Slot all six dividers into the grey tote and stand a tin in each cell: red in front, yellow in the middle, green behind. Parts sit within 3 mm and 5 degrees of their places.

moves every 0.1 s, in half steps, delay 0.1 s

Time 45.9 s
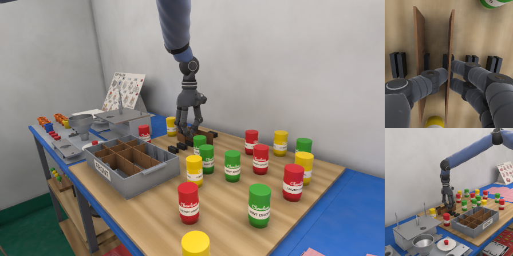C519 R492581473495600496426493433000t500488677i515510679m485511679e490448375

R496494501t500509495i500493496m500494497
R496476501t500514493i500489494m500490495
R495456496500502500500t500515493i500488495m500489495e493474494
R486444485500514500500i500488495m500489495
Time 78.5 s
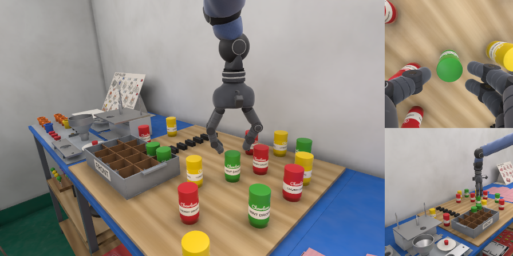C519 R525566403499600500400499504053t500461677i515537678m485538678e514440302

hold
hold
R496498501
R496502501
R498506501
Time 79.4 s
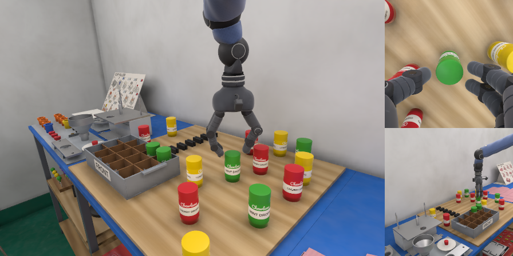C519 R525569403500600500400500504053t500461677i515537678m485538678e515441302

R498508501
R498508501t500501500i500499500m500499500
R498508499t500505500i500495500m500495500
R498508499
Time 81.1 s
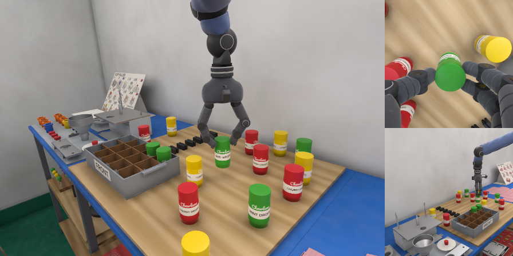C519 R516561407500600501400500504036t500470676i515529678m485529678e513438304

R406452543e483472543
R403458544e482472547
R403462546e483480549
R403468546e482484553
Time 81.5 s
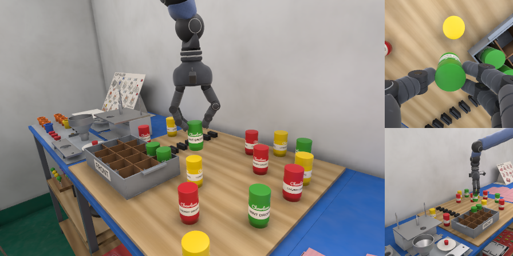C519 R496552416501600500400501504036t500470676i515529678m485529678e509430312

R401472545e481486557
R399476545e480488559
R401480545e478490560
R398484547e477492564
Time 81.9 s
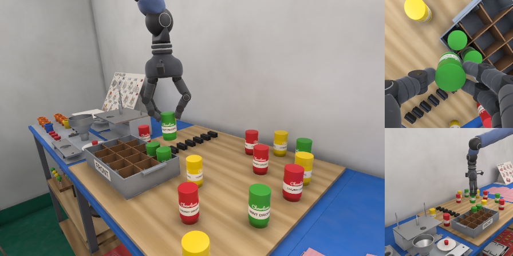C519 R475546426501600500400501504036t500470676i515529678m485529678e504426325

R406490543
R420498537
R442506526
R461512518
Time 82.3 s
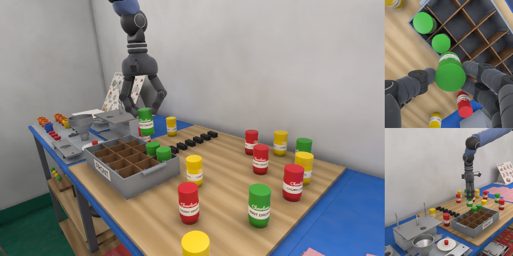C519 R457545435500600500400500504036t500470676i515529678m485529678e499424339

R479510508
R489504503
R496498501
hold
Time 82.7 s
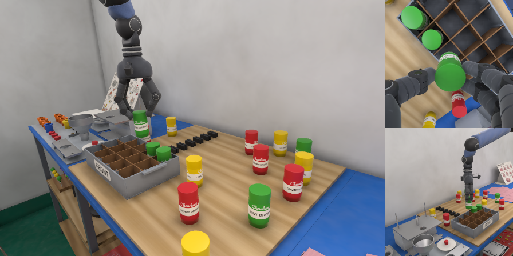C519 R453547436500600500400500504036t500470676i515529678m485529678e498426343

hold
R498508499
R498524499498500501500
R499544502e508528515
R499562502e511538518
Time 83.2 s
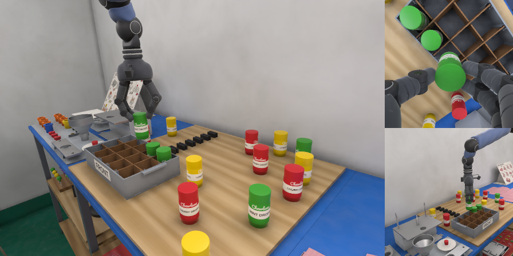C519 R453550436499600499400499504036t500470676i515529678m485529678e499428344

R498568501e513544519
R496562499e514542517
R496550499
R498540499
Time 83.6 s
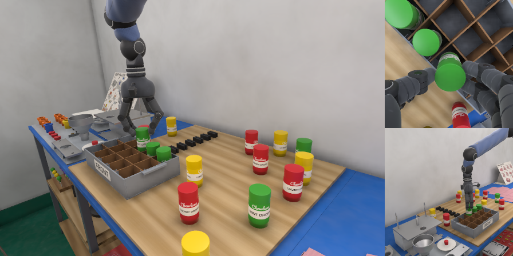C519 R453564436499600499400499504036t500470676i515529678m485529678e501436348

R498530501
R498520501
R498510499
hold
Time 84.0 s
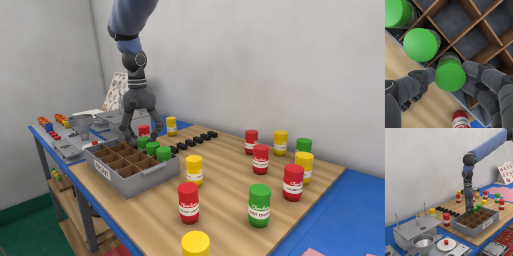C519 R453572437499600499400499504036t500470676i515529678m485529678e502441350

hold
R498498501m500490497
R498500501t500506499i500495499m500495499
Rt500499500i500501500m500501500
Rt500498500i500502500m500502500
Rt500497500i500503500m500503500
Rt500497500i500504500m500504500
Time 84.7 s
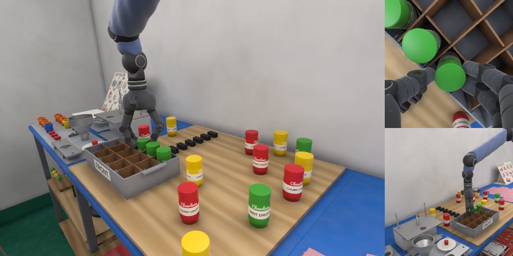C519 R453573436499600499400499504039t500468676i515530678m485530678e502442350

R498500501t500494500i500507500m500506500
Ri500505500
Rt500496500
R498494499m500502500
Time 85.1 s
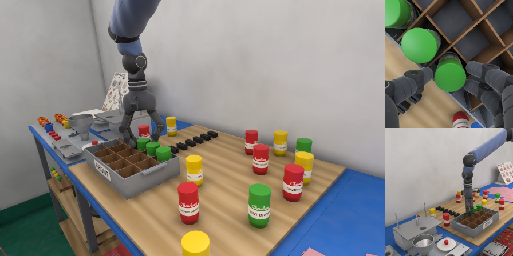C519 R453573437499600499400499504050t500463676i515536678m485536678e502442351

R498474499
R499452498
R511434484e498458464
R530428469e503452440
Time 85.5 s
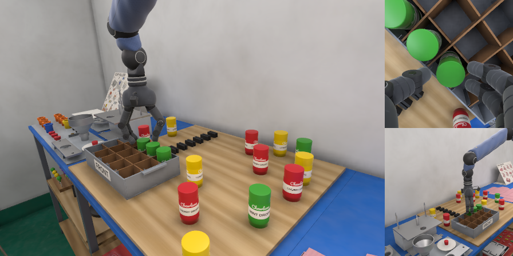C519 R454568436499600499400499504053t500462676i515537678m485537678e502439349

R552448447e518470420
R567474430e528490408
R575488422e529498402
R575494422e527502404
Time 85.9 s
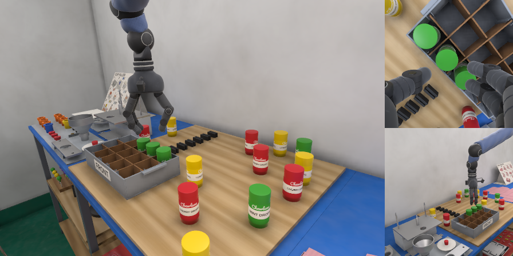C519 R464557425499600500400499504053t500461676i515537678m485537678e505432332

R573498424e524504405
R570500425e519506408
R573502424e517510407
R575504422e514510406
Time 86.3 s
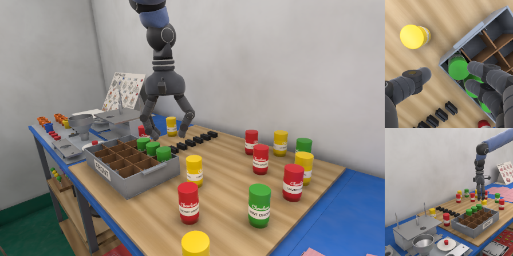C519 R481557408499600500400499504053t500461676i515537678m485537678e510432311

R575506422501500498500e510514409
R572506426e508516411
R572506426e504516416
R575508424e502518417
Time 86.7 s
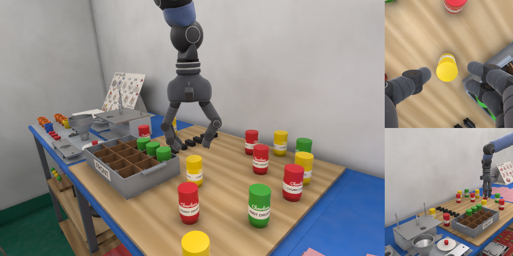C519 R498559391499600500400499504053t500461676i515537678m485537678e512435290

R575508424e501520421
R573510424e498520424
R573512424e497522426
R570514425e495524432
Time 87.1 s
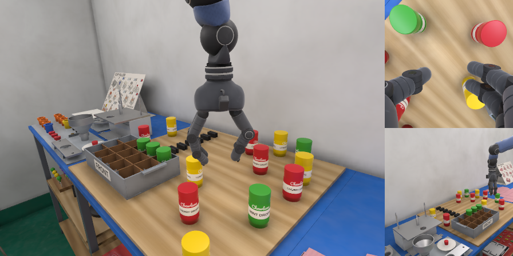C519 R515561375499600500400499504053t500461676i515537678m485537678e512438272

R561512435e496522444
R552512447e497520455
R536510463e498514470
R521508477
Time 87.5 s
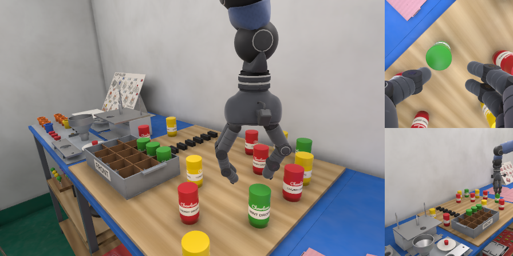C519 R529565360499600500400499504053t500461676i515537678m485537678e510442259

R509504490
hold
hold
hold
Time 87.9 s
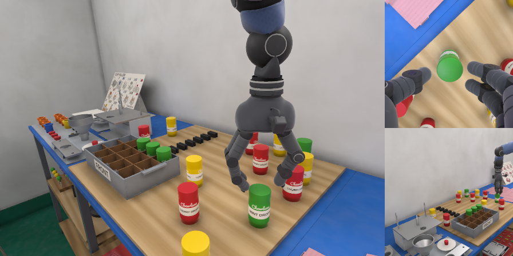C519 R533566357500600500400500504053t500461676i515537678m485537678e510444257

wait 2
R496502499
R496506499
R498508499
R498508501
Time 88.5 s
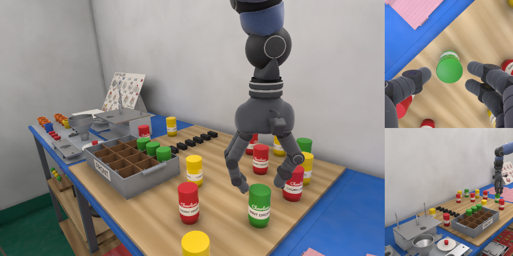C519 R533567357500600500400500504053t500461676i515537678m485537678e510444257

R498508501
R498508499
R498506499
R498506501t500501500i500499500m500499500
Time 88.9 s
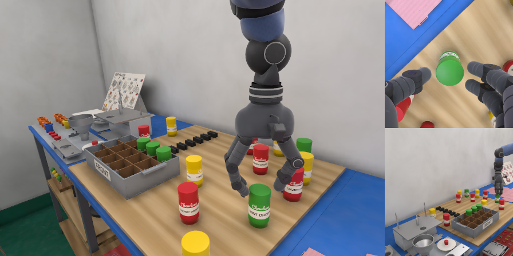C519 R533570357500600500400500504053t500461676i515537678m485537678e511445257

R498506501t500505500i500495500m500495500
R496508499
R496508499t500505500i500495500m500495500
R498506501t500505500i500495500m500495500
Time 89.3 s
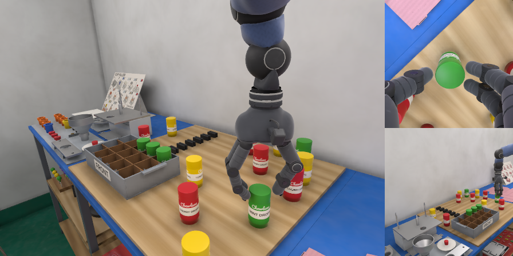C519 R533572357500600500400500504046t500465676i515534678m485534678e512447257

R498502501t500505500i500495500m500495500
Rt500505500i500495500m500495500
Rt500501500i500499500m500499500
Rt500506499i500496499m500496499
Rt500511497i500492498m500492498
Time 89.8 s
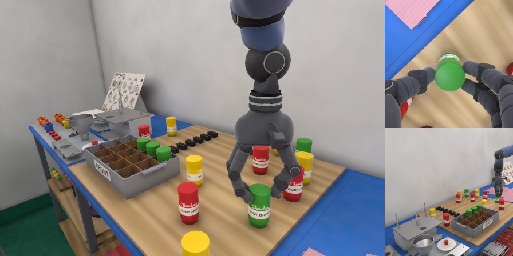C519 R533573357500600500400500504039t500469677i515530679m485530678e512447257

R494484505t500515495i500489497m500490497
R489460509e494482500
R474438524t500514496i500488497m500489497e491468510
R456424543e493460525
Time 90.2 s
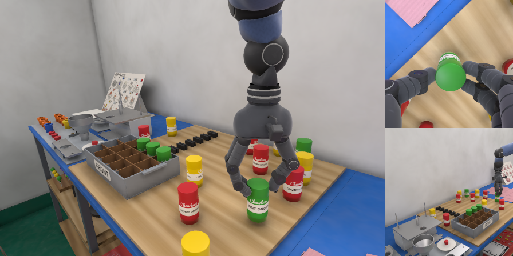C519 R531568358500600500400500504036t500471676i515529678m485529678e511445257

R440428559e496462541
R431440569e498464554
R426454572e499470560
R427458576500500500500e499474565
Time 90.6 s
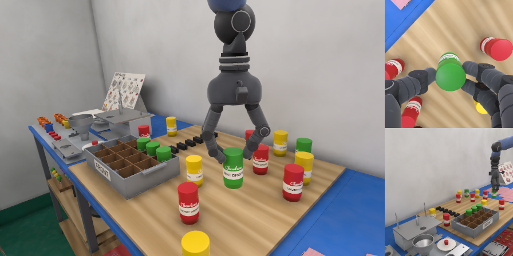C519 R518555371500600500400500504036t500471676i515529678m485529678e510436266

R425466576e501478567
R423470577e499478573
R421474576e498482577
R421476576e496484576
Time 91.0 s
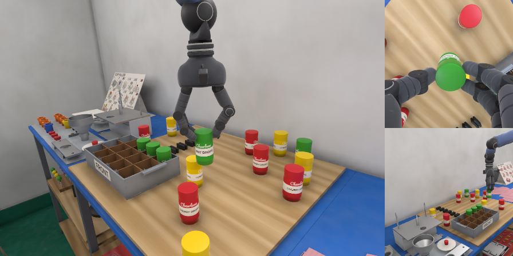C519 R502548387501600500400501504036t500471676i515529678m485529678e509429282

R422480579e495486580
R422484579e492490583
R420486578e489492584
R420488578e487492584
